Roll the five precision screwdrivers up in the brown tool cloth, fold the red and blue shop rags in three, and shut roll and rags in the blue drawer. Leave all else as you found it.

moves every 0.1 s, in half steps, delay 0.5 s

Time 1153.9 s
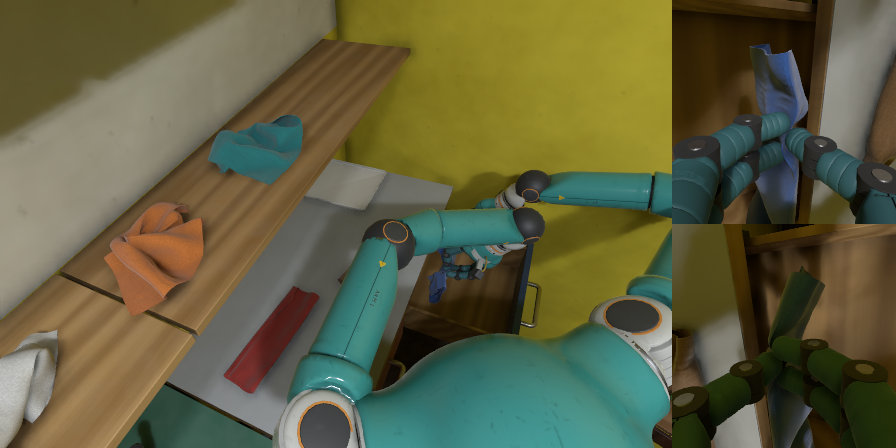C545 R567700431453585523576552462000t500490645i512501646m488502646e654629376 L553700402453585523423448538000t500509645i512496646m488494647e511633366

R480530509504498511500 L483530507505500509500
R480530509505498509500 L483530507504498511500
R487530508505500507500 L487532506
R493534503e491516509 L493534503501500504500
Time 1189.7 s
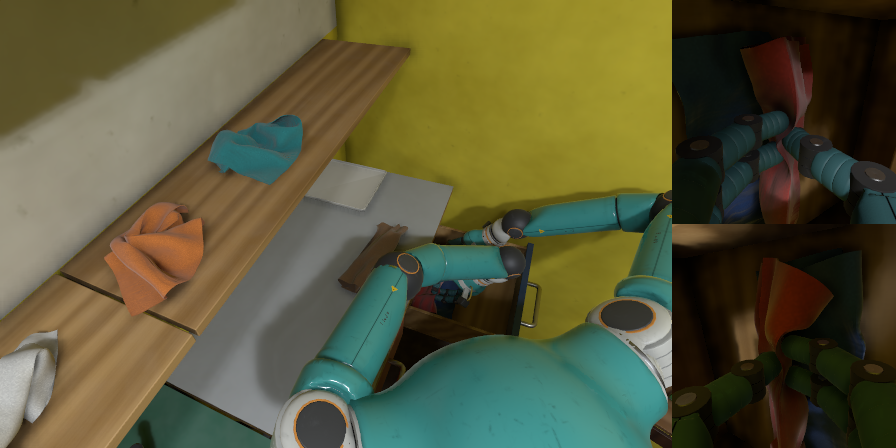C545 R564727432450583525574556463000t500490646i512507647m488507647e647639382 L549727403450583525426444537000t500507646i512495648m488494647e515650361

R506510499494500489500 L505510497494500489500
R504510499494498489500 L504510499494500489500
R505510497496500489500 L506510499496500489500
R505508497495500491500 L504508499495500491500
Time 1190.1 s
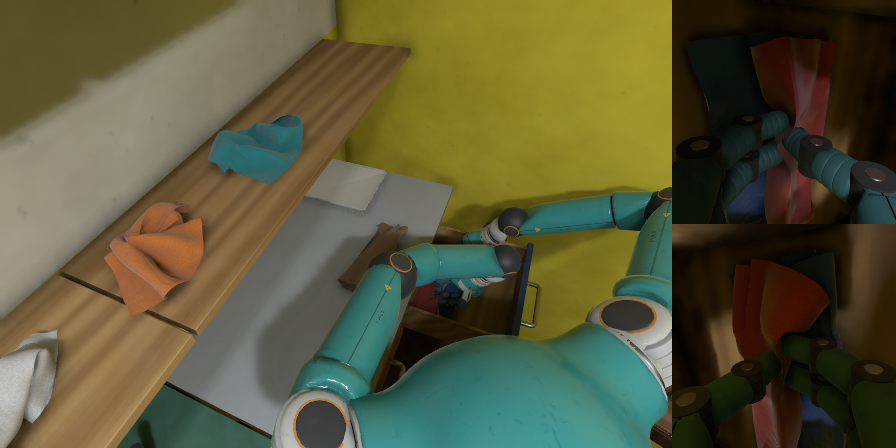C545 R566729431457588521579548461000t500490646i512507647m488507647e645639384 L552729402458588522421453540000t500507646i512495648m488494647e512651363

R502506498497500493500 L502506498497500493500
hold
R500502500
hold
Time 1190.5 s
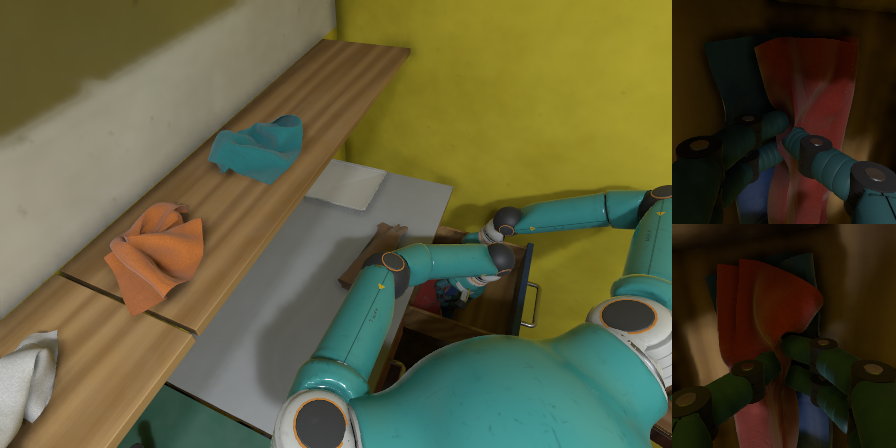C545 R568732431465592518582539459000t500490646i512507647m488507647e643640386 L553732401465592518418461542000t500507646i512495648m488494647e509652363

hold
R502500498t500510496i500492497m500494497 Lt500490495i500508496m500507497
R504500499t500499499i500503499m500504499 L502500498t500502498i500497498m500496499
R504500499t500487500i500515500m500515500 L505500497t500515499i500484499m500484500
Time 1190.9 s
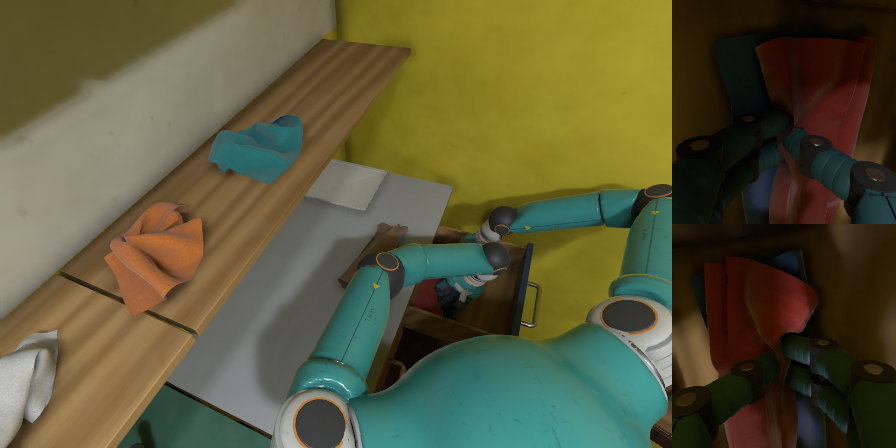C545 R569733430469594516584535458000t500490646i512507647m488507647e641640387 L554733401470594516416466543000t500507646i512495648m488494647e507653364

R504500499t500483500i500519500m500518500 L507500497t500519500i500482499m500481500
R505500497t500485500i500516500 Lt500517500i500483500m500484500
L504500499t500508500
R504500499 L504498499m500497500
R504500499i500501500 L504498499
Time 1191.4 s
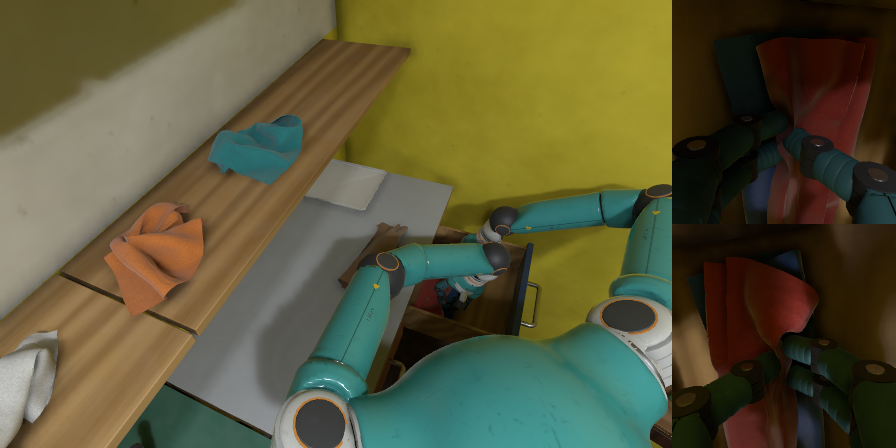C545 R569733430469594516584535458002t500490645i512508647m488509646e642640386 L554733401470594516416466543000t500508645i512493647m488492646e507653364

R505498497 L504500499
R505500497 L505500497
R504500499 L505500497
R504500499
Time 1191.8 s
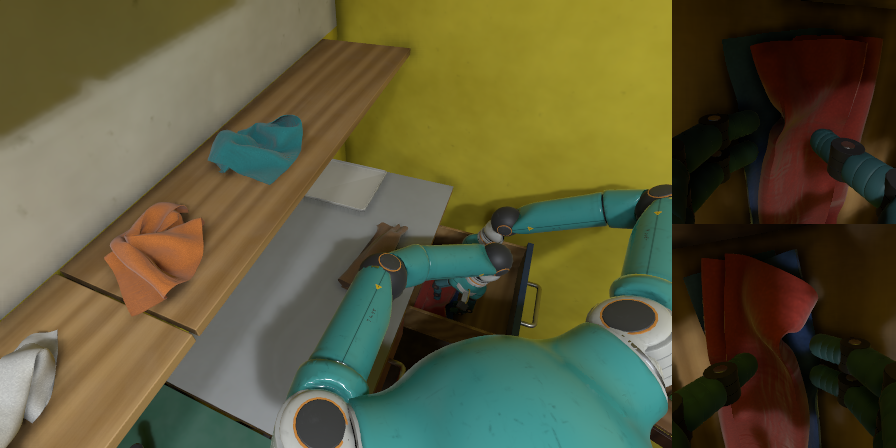C545 R570733430469594516584535458035t500473645i512526647m488525647e642640386 L555733400470594516416466543035t500527645i512475646m488474646e508653364

L502500498
hold
hold
hold
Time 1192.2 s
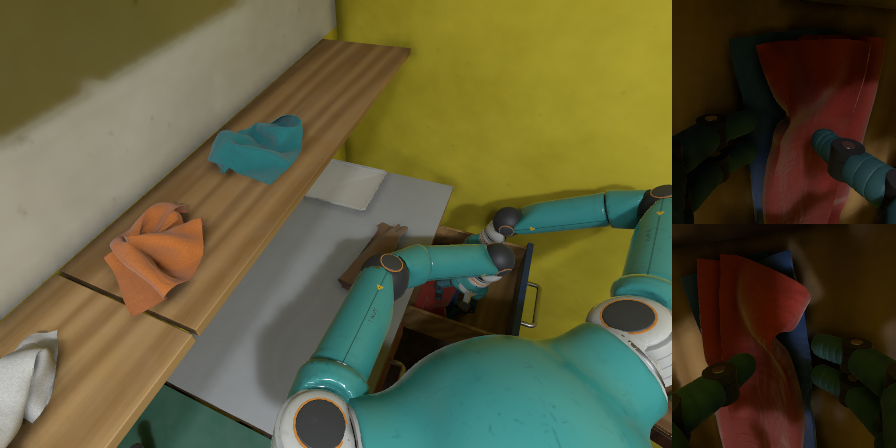C545 R571733429469594516584535458036t500473645i512526647m488526647e643640385 L556733400470594516416466542036t500527645i512474646m488474647e509653363

R500490500 L500492500
R502480498 L502480500
R502468498 L502468500
R502462500 L502462498
R500458500 L500458500
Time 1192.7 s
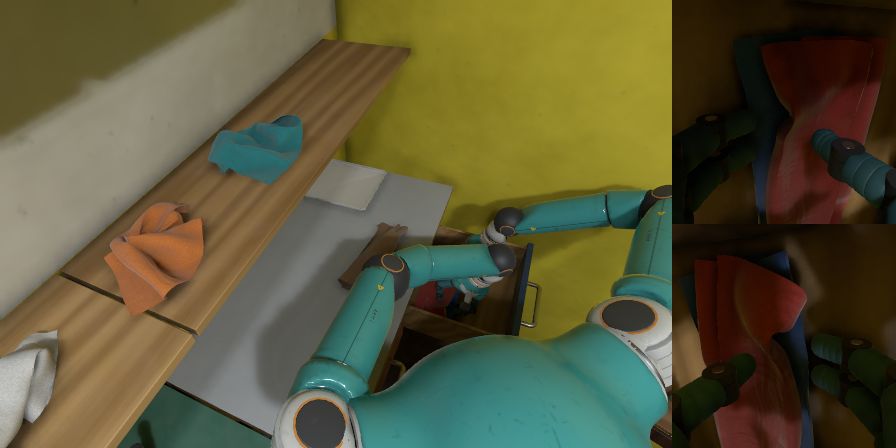C545 R571733429469594516584535458036t500473645i512526647m488526647e643639385 L556733400470594516416466542036t500527645i512474646m488474647e509653363

R498462500 L498462500
R498470502 L496468501
R498478502 L498478502
R498488500
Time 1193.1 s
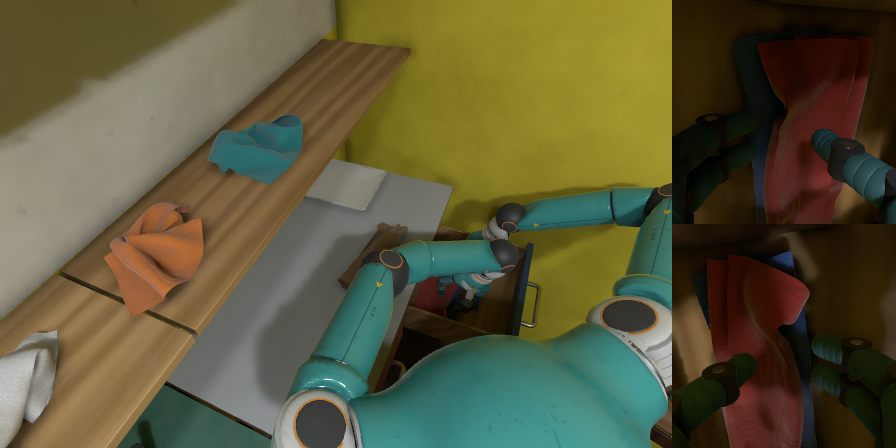C545 R572728429469594516584535458036t500473645i512526647m488526647e644637384 L557728400470594516416466543036t500527645i512474646m488474647e509650364

L500498500
hold
hold
Li500492501m500503501
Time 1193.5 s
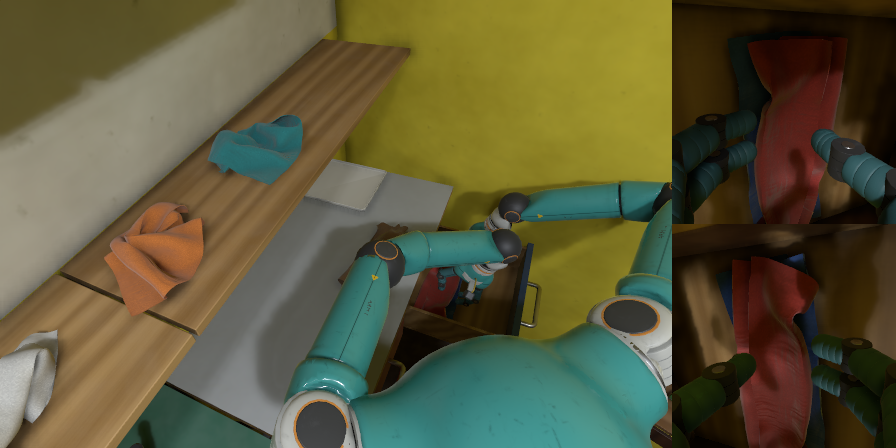C545 R571721429469594516584535458036t500473645i512526647m488526647e646634383 L556721400470594516416466542036t500527645i512474646m488474647e507645365

hold
Li500492501m500503501
Li500493500m500504501
Li500494500m500505500
Li500494500m500505500
Li500494499m500506499
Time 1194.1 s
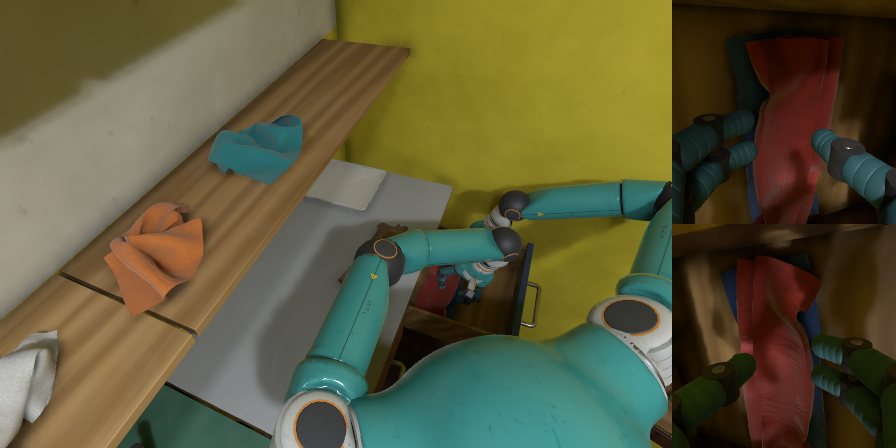C545 R571720429469594516584535458036t500473645i512526647m488526647e646633383 L556720400470594516416466542037t500527645i512470647m488475647e507645365

Li500495499m500506499
Li500496499m500506499
hold
hold
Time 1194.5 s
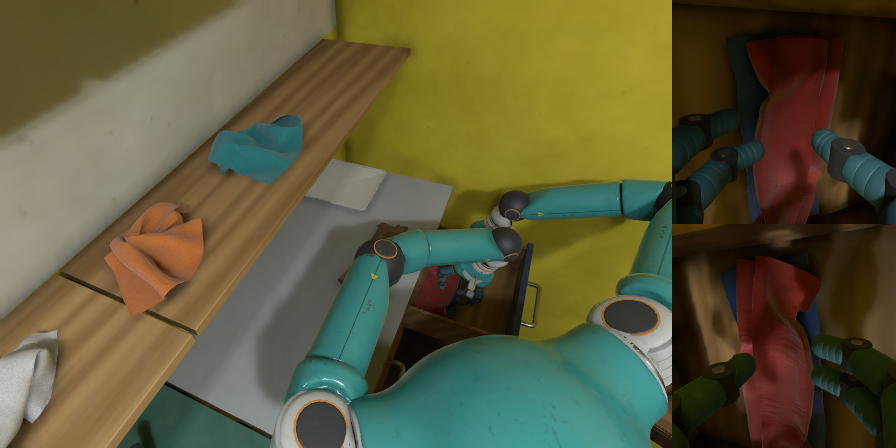C545 R571720429469594516584535458036t500473645i512526647m488526647e646633383 L556720400470594516416466542039t500527645i512462647m488480648e507645365

Ri500508501m500497501
Lm500501500
Rm500497501
Ri500506500m500496501
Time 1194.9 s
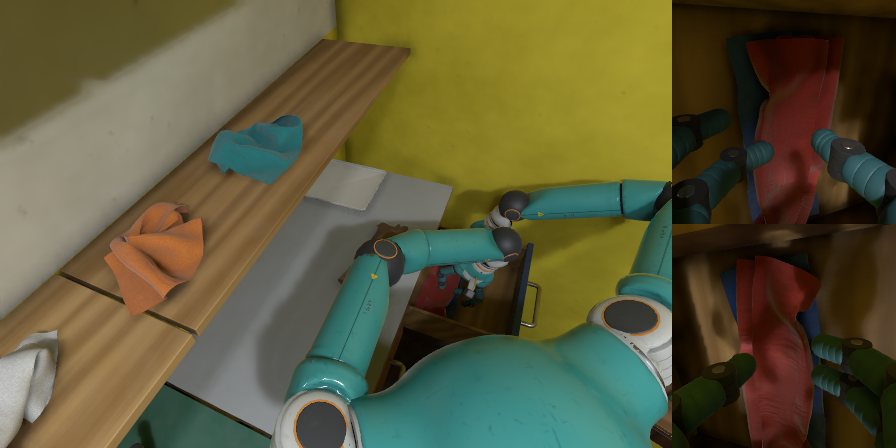C545 R571720429469594516584535458036t500473645i512526647m488526647e646633383 L556720400470594516416466543039t500527645i512457647m488487647e507645365

Ri500506499m500496500
Ri500506500m500495500
Ri500506499m500494499
Ri500506499m500494499
Rm500494499
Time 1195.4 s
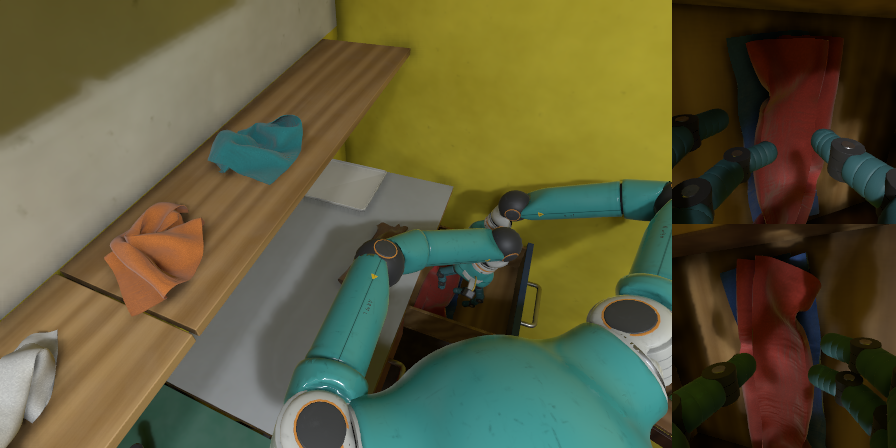C545 R571720429469594516584535458039t500473645i512533648m488524648e646633383 L556720400470594516416466543038t500527645i512456646m488488647e507645365

Ri500503500m500495499
hold
hold
R499500504502500502500 L496500497501500504500
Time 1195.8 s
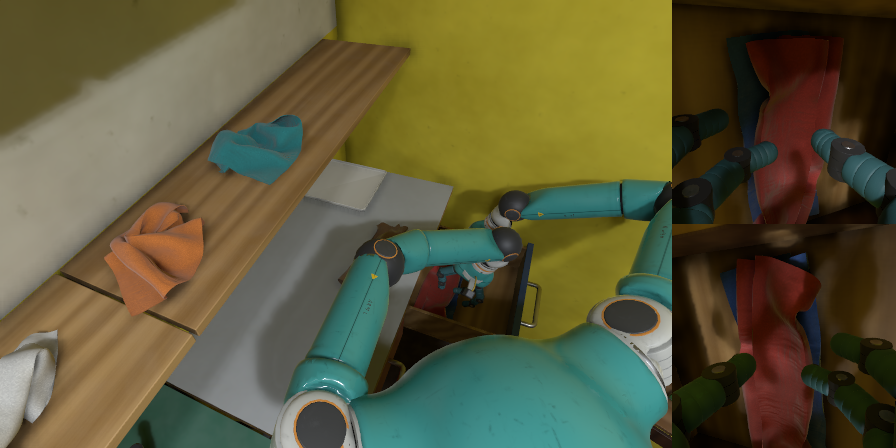C545 R571720429469594516584535458039t500473645i512540647m488518648e646633383 L556720400470594516416466543038t500527645i512456646m488489647e507645365

R496502510503500507500 L492500497503500509500
R496502515507502509500 L488502496502498511500
R495502517510502512500 L485504496504498513500
R493502519510502512500 L483504493504498515500
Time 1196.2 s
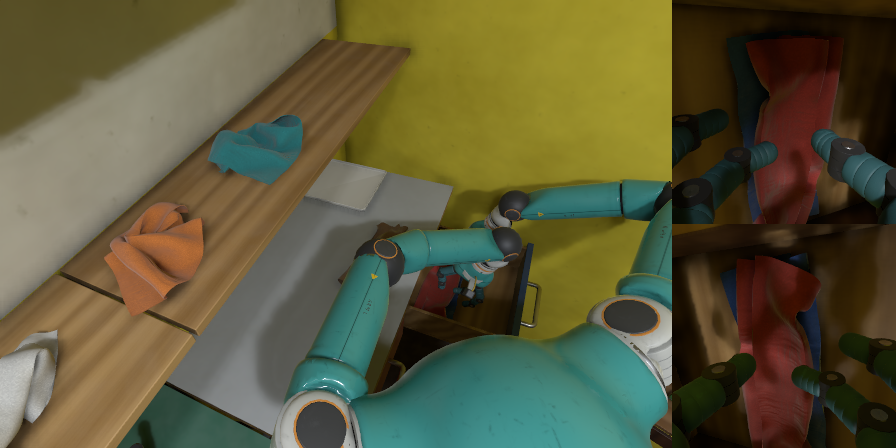C545 R571720429469594516584535458039t500473645i512544647m488512647e646633383 L556720400470594516416466543038t500527645i512456646m488489647e507645365

R493504519510502512500 L483504493503498517500
R493504519510502514500e502500498 L485504496503498517500
R495502519510502514500e505502497 L485504496506498515500
R495502519510502512500e505506497 L483502495506498515500
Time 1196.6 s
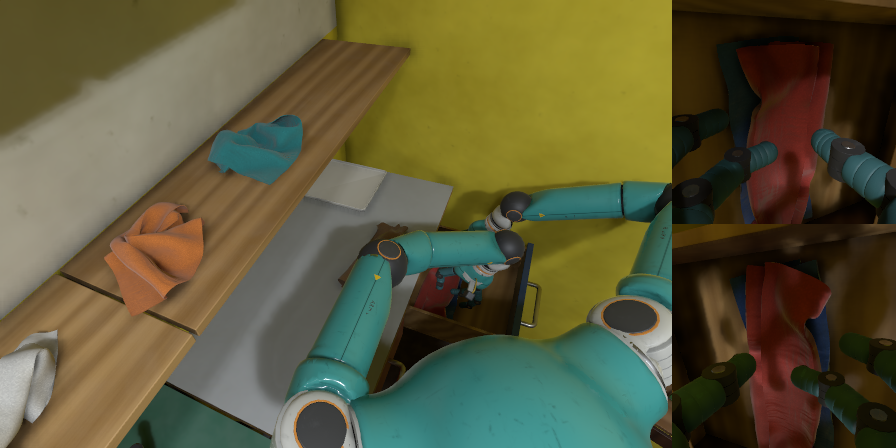C545 R570720431465592519581540458038t500473645i512544647m488512646e647634382 L554720399464592517418460541038t500527645i512456646m488489647e508645365

R495506517510502512500 L485504494504498515500
R494516513 L488516498502500511500
R493530507504500503500 L490532500501500504500
R493530503 L493530503
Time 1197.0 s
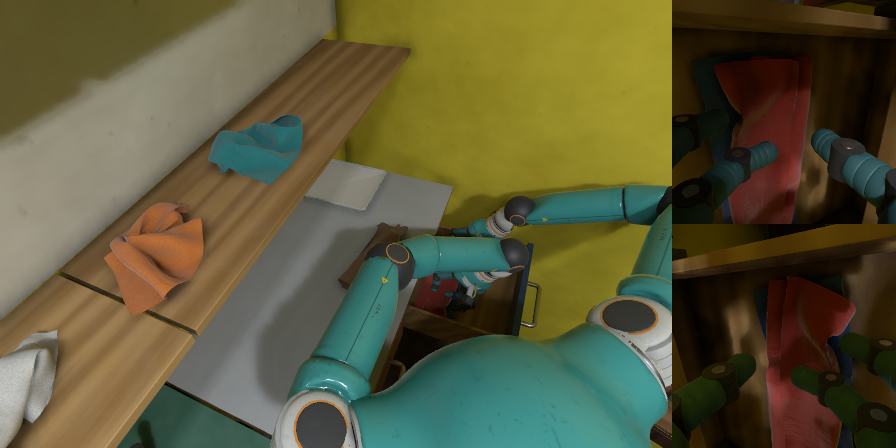C545 R569721435457586526577551461038t500473645i512544647m488512646e648635382 L551721398453586519423449539038t500527645i512456646m488489647e511645364

R496522501 L496520501
R498510502 L498510502
hold
hold
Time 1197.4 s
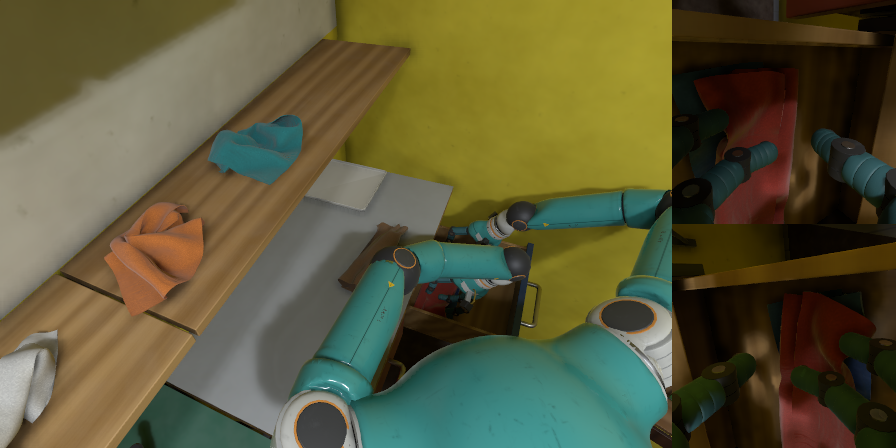C545 R567723439451582531573558463038t500473645i512544647m488512646e648637381 L547723397445581521428442537038t500527645i512456646m488489647e514647363

hold
R500504500 L500506500
R500508500 L500510500
R500508500
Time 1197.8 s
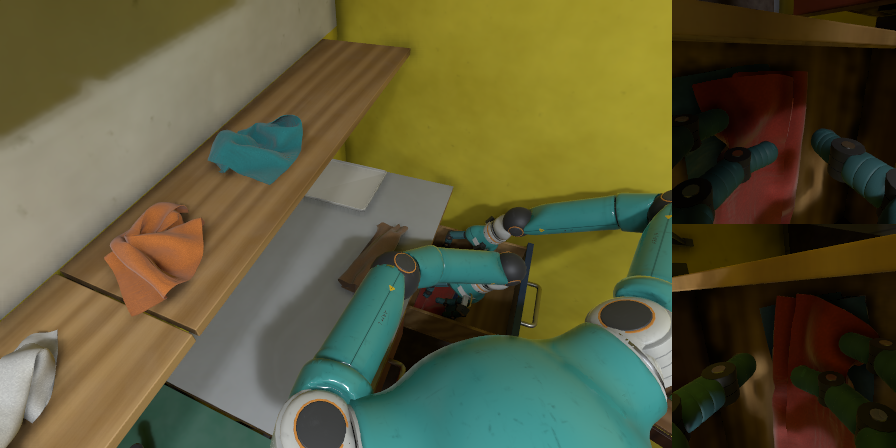C545 R567727439451581532573558464038t500473645i512544647m488512646e646640383 L546727398445581521428442537038t500527645i512456646m488489647e514650362

hold
hold
hold
R500502500 L500502500
R500504500 L500504500
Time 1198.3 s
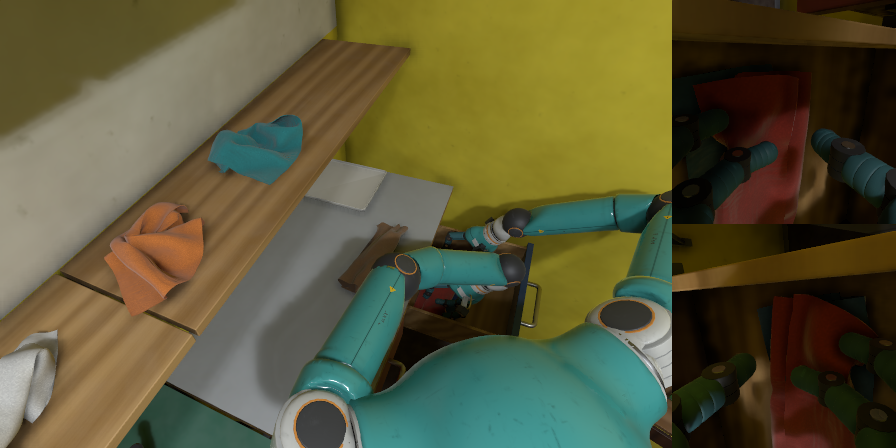C545 R567728439451581532573558464038t500473645i512544647m488512646e646641383 L546728398445581521427442537038t500527645i512456646m488489647e514651362

hold
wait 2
R500502500 L500502500
R500504500 L500504500
hold
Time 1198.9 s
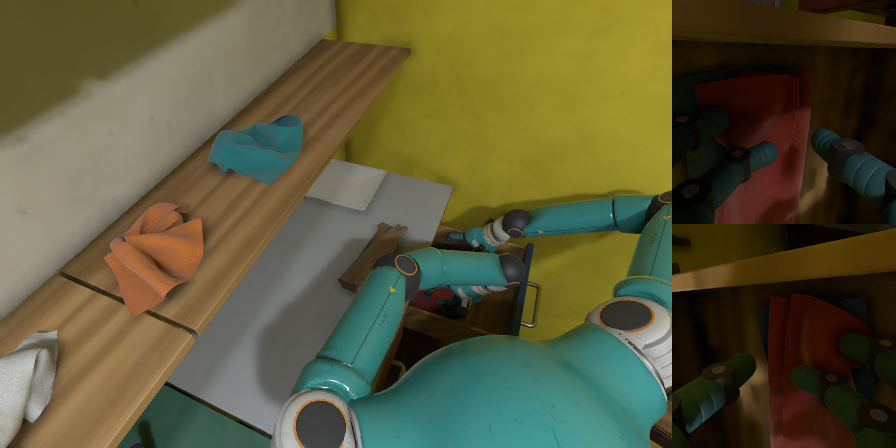C545 R567729439451581532573558463038t500473645i512544647m488512646e646641383 L546729398446581521427442537038t500527645i512456646m488489647e514651362

hold
hold
R500502500 L500502500
R500504500 L500504500
L500504500
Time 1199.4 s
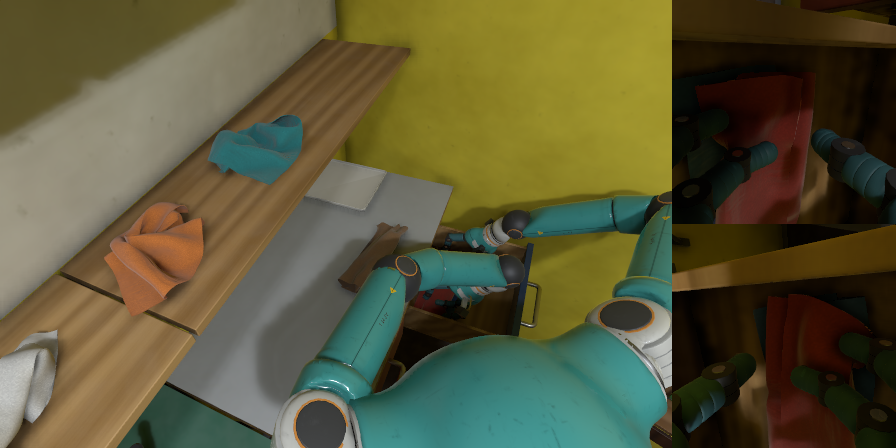C545 R567729439451581532573558463038t500473645i512544647m488512646e646641383 L546729398446581521427442537038t500527645i512456646m488489647e514651362

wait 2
R500504500 L500502500
L500504500
R500504500
L500502500
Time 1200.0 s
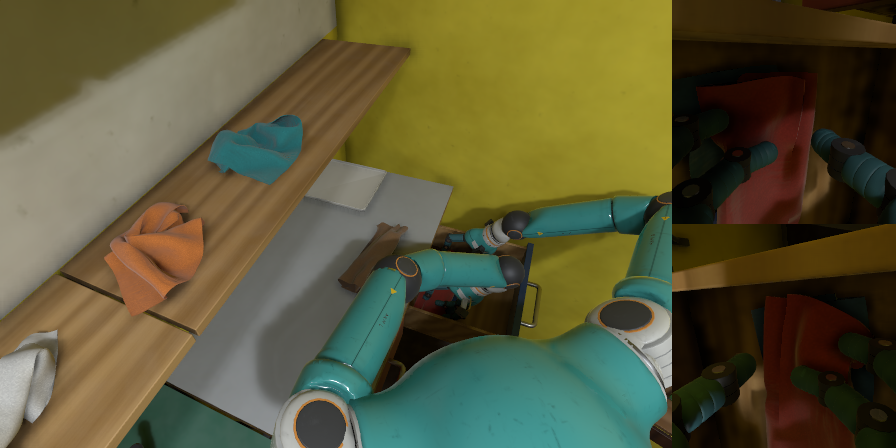C545 R567730439451581532573558464038t500473645i512544647m488512646e646642383 L546730398446581521427442537038t500527645i512456646m488489647e514652361

hold
hold
L500502500
L500504500
R500502500500500502500
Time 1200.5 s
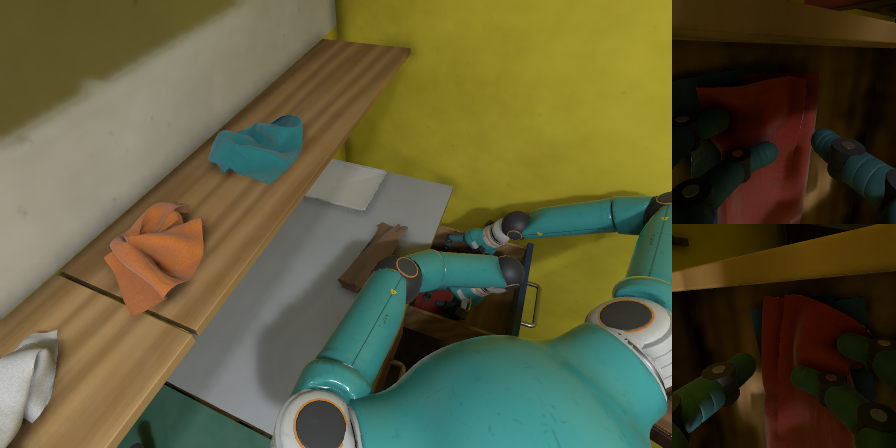C545 R567730439451581532573558464038t500473645i512543646m488512646e646642383 L546730398446581521427442537038t500527645i512456646m488489647e515652361

hold
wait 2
R499502504 L498502500
R499502508 L496502497
R498502510 L495502495
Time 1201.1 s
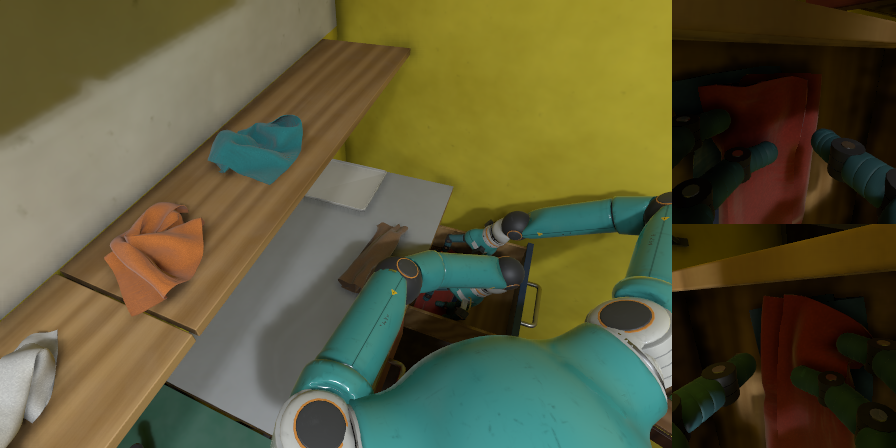C545 R567730439451581532573558463038t500473645i512543646m488512646e646642383 L547731398446581521427442537037t500527645i512457646m488489647e515653361

R498500512 L495500495
R498500512 L495500495
R498502512 L494500497
R498502510 L494500497
R498500510 L497500495
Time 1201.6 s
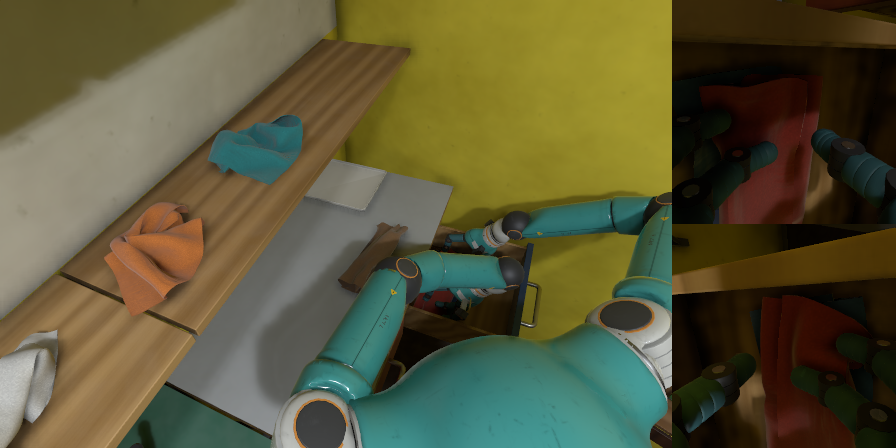C545 R567730440451581532573558463037t500473645i512542646m488512646e646642383 L546731397446581521427442537037t500527645i512457646m488489647e514653361

hold
R499502504
hold
hold
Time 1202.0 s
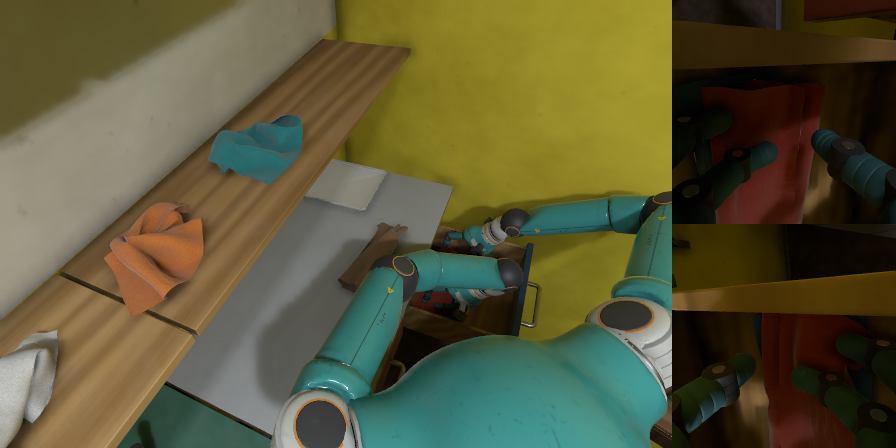C545 R566730442451581532573558463037t500473645i512542646m488512646e645643384 L545731396446581521427442537037t500527645i512457646m488489647e513652362

R500494502 L500494500
R500484500 L500484500
R500474500500500500500 L500474500
R500470498498500498500 L502470500500500498500
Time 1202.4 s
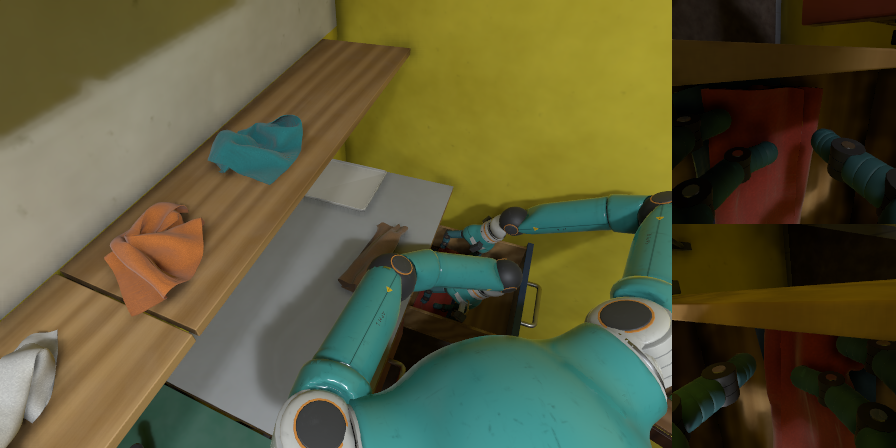C545 R566730443451581532573558463038t500473645i512542646m488512646e644643385 L545731396446581521427442537037t500527645i512457646m488489647e512652362

R503470492495498495500 L506470501499502494500
R508474487493498493500 L510472502498502489500
R508476485491498491500 L514474502496502487500
R509476483489496490500 L516476503496502487500
R508476485489496490500 L516476501498502486500
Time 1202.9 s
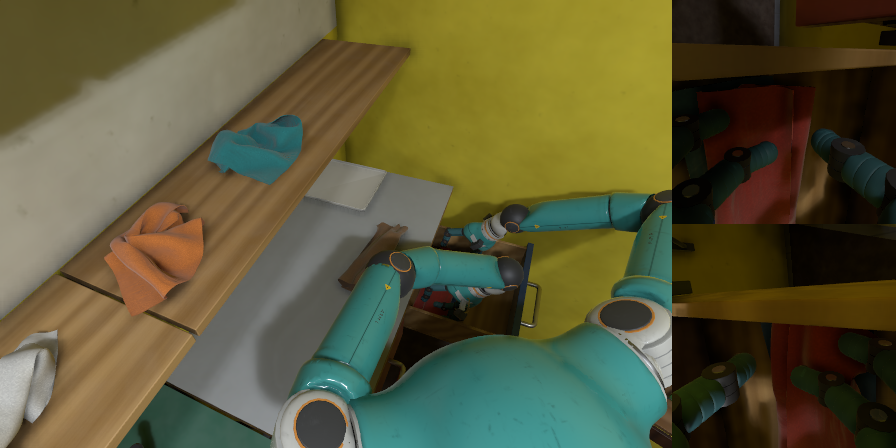C545 R566727443451581532573558463038t500473645i512544647m488512646e645641384 L545728396446581521428442537038t500527645i512456646m488489647e512650363

R506478485491498491500 L514476500498502488500
R504482488493498493500e496480501 L512480500498502489500
R506488491495498495500 L508486501499502494500
R503492496
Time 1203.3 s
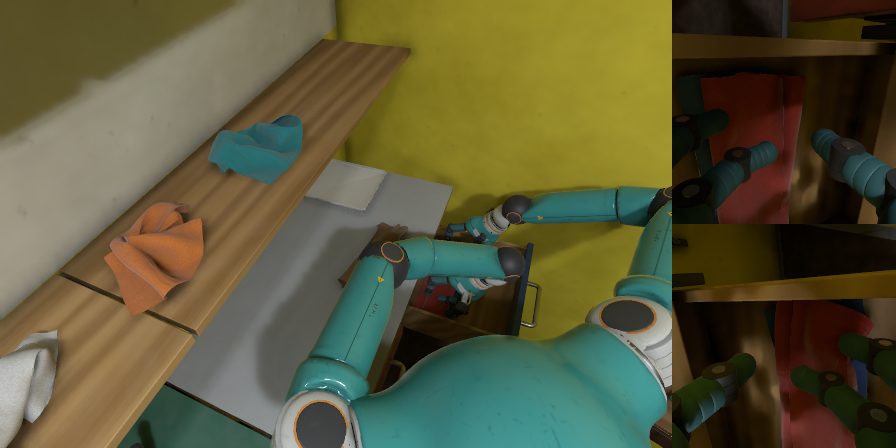C545 R568722441455585528576553461038t500473645i512544647m488512646e646637383 L547722396451585520424447538038t500527645i512456646m488489647e508645365

L502502500500500498500
hold
L500498500
R500498500t500495500i500488500m500517500 Lt500505500i500513500m500483500
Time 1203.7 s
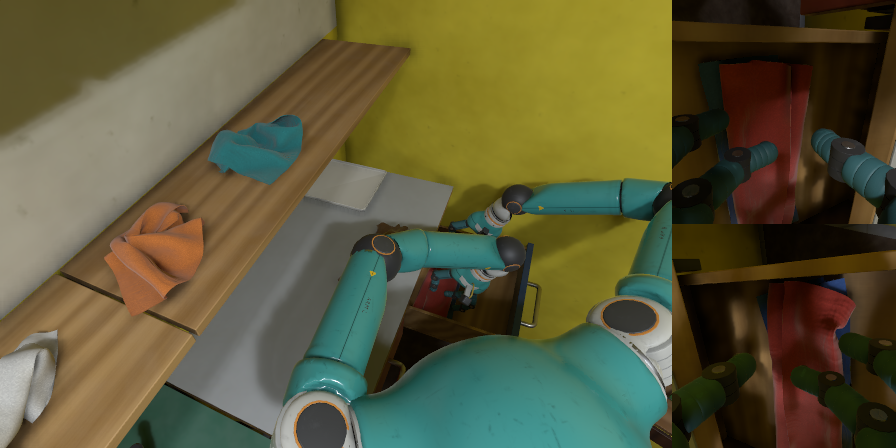C545 R569717437460589521580545460038t500473645i512544647m488512646e646634383 L550717396460589520420455540038t500527645i512456646m488489647e505642366

R502486498498502498500t500486500i500496500m500527500 L500486498498502498500t500513500i500505500m500474500
R507472497497504493500t500484501i500501500 L504470499497504495500t500521500i500494500m500468500
R509454495495506491500t500489500m500518500 L507452497495506491500t500518500i500488500m500475499
R513444494494508489500 L507444495494508489500m500485499
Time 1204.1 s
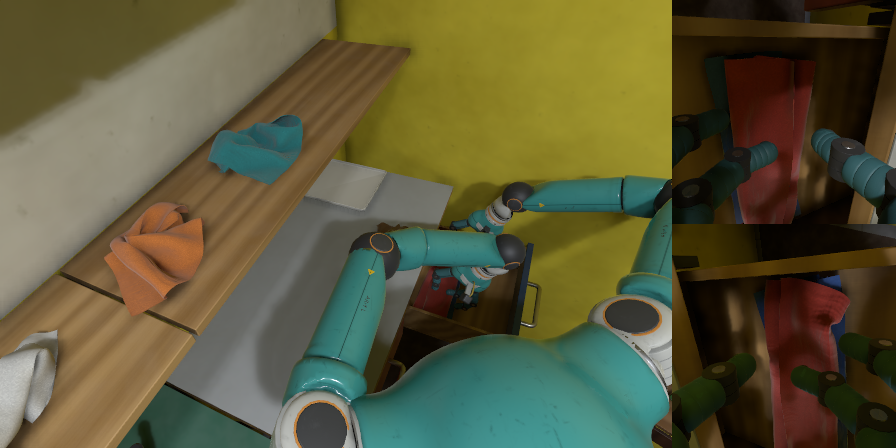C545 R570716437461590520580544460038t500473645i512544647m488512646e646633383 L551716396461590520420457541038t500527645i512456646m488489647e505641366

R515438492492510489500 L505440497492510489500
R518442489492512489500 L500442498491512491500
R523446485492516489500 L496444501493516491500
R525450484492518489500 L493448505494518489500
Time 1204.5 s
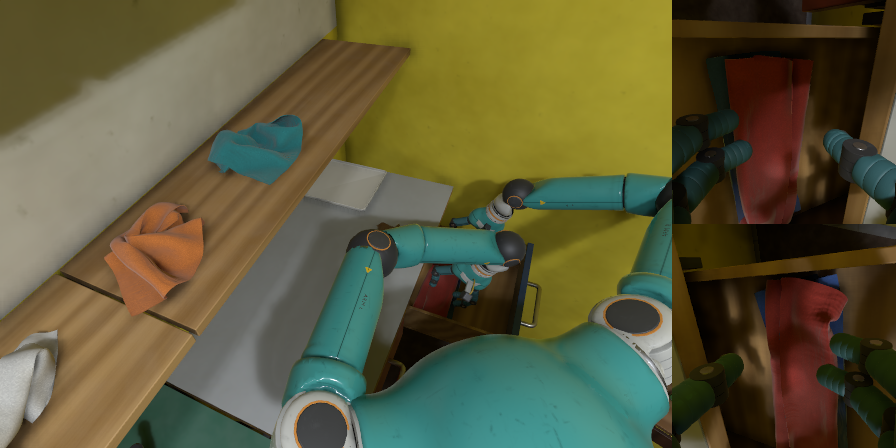C545 R570713437463591520581542458058t500461646i512539647m488533647e646631382 L551713396463591520420458542059t500539646i512460647m488466647e503639367

R521458485493516491500 L493460503493516491500
R514472490495512493500 L493474503495512493500
R507488495 L496488501
R502496498
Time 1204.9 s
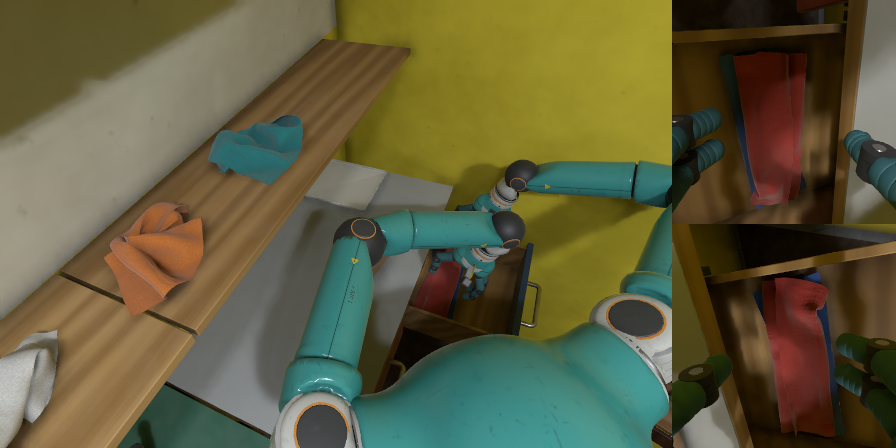C545 R574701435472594517580533450069t500456645i512542647m488542647e647625380 L553701395472594517420467550081t500550646i512451646m488452646e498632368

L500498500
hold
hold
hold
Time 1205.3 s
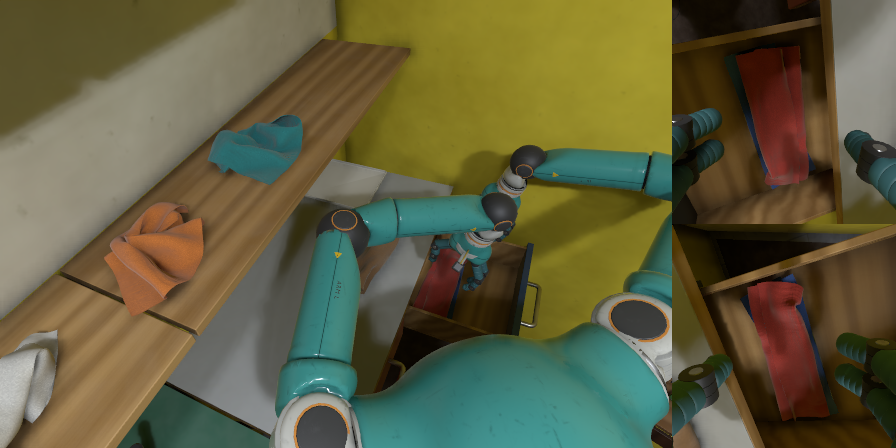C545 R578692432480597516576525440069t500456645i512542647m488542647e649621378 L551692396480597516424475560082t500550646i512451646m488451646e491628369

hold
R500502502
hold
hold
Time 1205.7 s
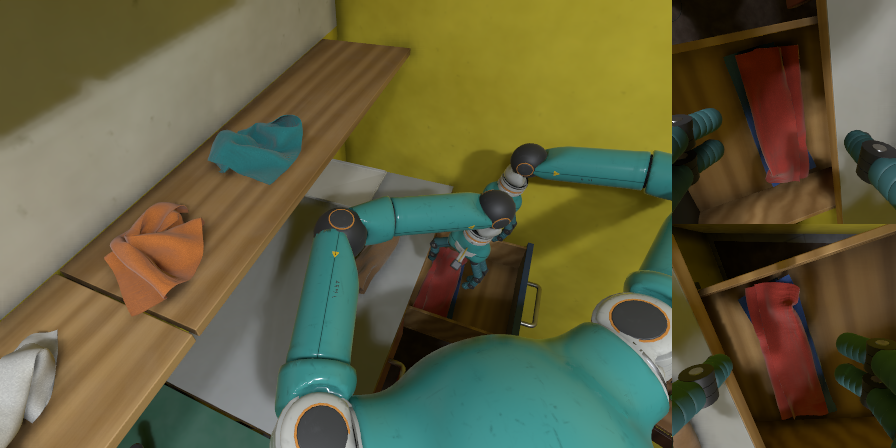C545 R579692432480597515575525439069t500456645i512542647m488542647e649621378 L551691396481597516424475561082t500550646i512451646m488451646e490627369

hold
B497498504
B491492515
L502500498 B482483529
B474475541
B468470549
R504498499 B467468552
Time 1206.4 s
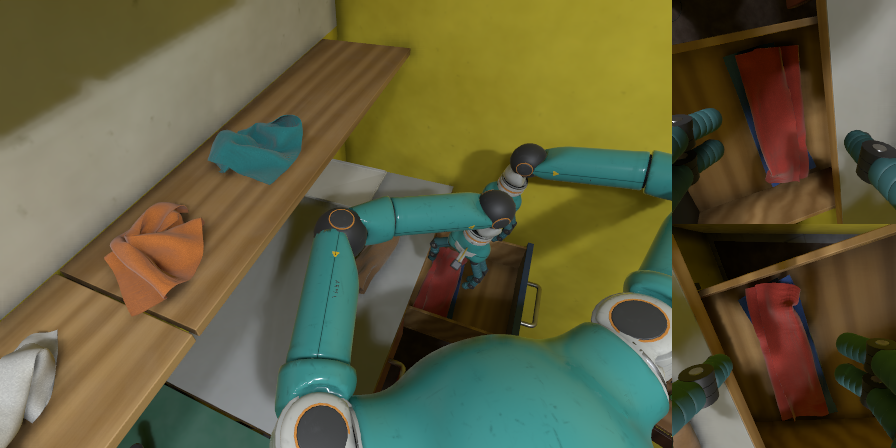C545 R579692432480597515575525439069t500456645i512542647m488542647e649621378 L551691396481597516424475561082t500550646i512451646m488451646e490627369

B469470550
B475476541
B483484528
B493493513
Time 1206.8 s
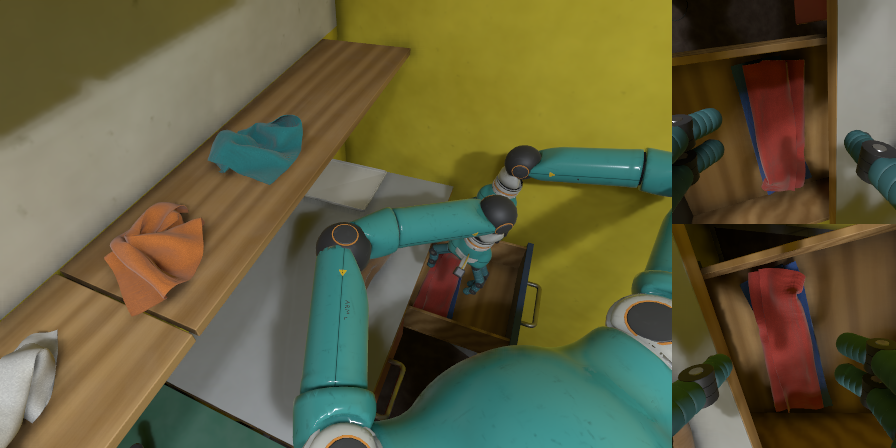C545 R574692429479597513581525447069t500456645i512542647m488542647e649621381 L551692390480597514419475553082t500550646i512451646m488451646e492627360

hold
hold
hold
hold
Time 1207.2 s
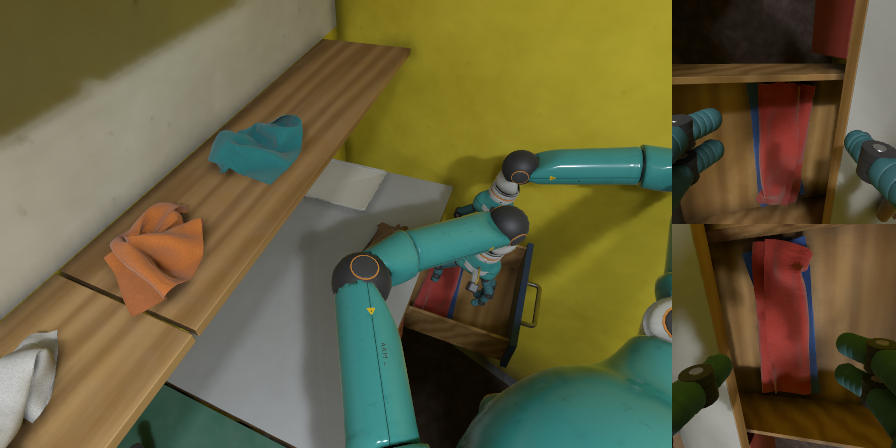C545 R570692423477597510587525458069t500456645i512542647m488542647e650621387 L552691382478597511413475542082t500550646i512451646m488451646e498627343

hold
hold
hold
R487500506498502498500 L485500508498502498500
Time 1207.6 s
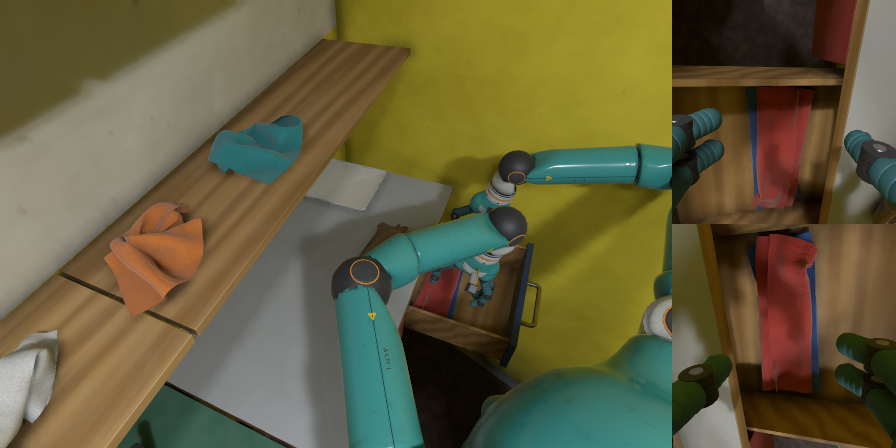C545 R569692423477597510588525459069t500456645i512542647m488542647e650621388 L551692382478597511412475541082t500550646i512451646m488451646e499627341

R471500514499504496500 L467500517499504496500
R454500521497506493500 L445500526497506493500
R447500526497508493500 L434500530495508493500
R443498527495508493500 L430500533495510493500
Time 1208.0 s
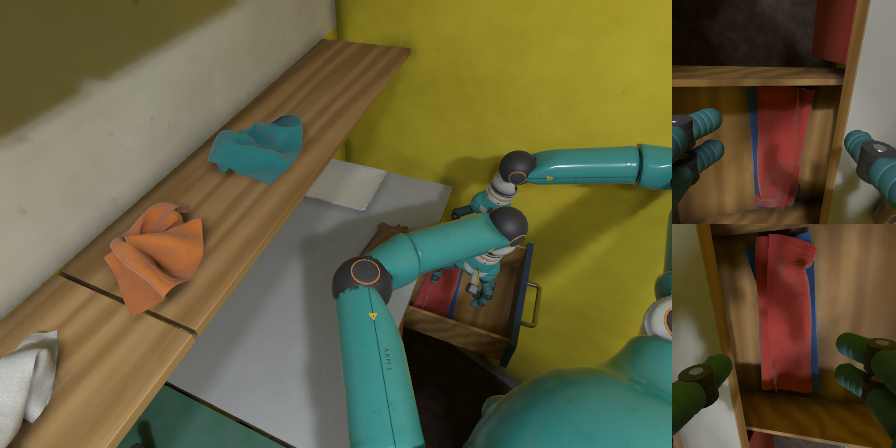C545 R569692423477597510588525459069t500456645i512542647m488542647e650621388 L551691382478597511412475541082t500550646i512451646m488451646e499627341

R443498527495508491500 L432500534495510493500
R443500527497508491500 L430500533495508491500
R443500527497510491500 L430500533495508491500
R443500527497510491500 L430502533495508493500
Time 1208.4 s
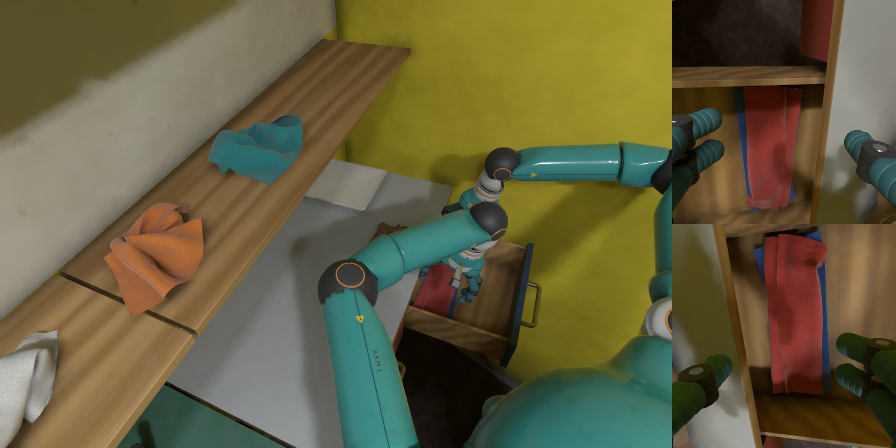C545 R563692426481598509587521456069t500456645i512542647m488542647e644622391 L543691385481598510413479544082t500550646i512451646m488451646e493628340

R443500527495508493500 L430502533495508493500
R443504527495506491500 L430504533495508491500
R441506527495506491500 L430506531495506491500
R441508527493506491500 L430506531495504493500
